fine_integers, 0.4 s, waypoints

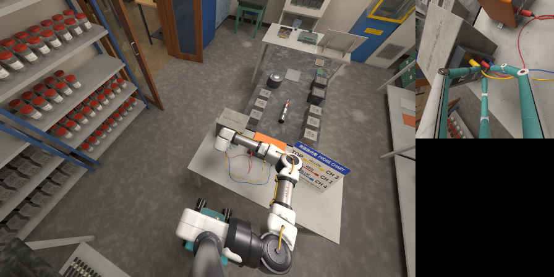R 604 55 177, 57 -8 -82, -81 11 -58, 29, tips 0 -19 199, 19 11 200, -19 11 200. Base. Camera 34 19 1196, 46 16 -87, 33 -94 0
60404,5519,17691,-17533,20076,-6384,2886,0,-1898,19853,1852,1139,19952,-1892,1076,19964,0,0,0

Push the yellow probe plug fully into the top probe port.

58846,5546,18603,-17470,20088,-6441,5975,0,-5098,20153,2552,1439,19952,-2492,1476,19964,-8,7,1
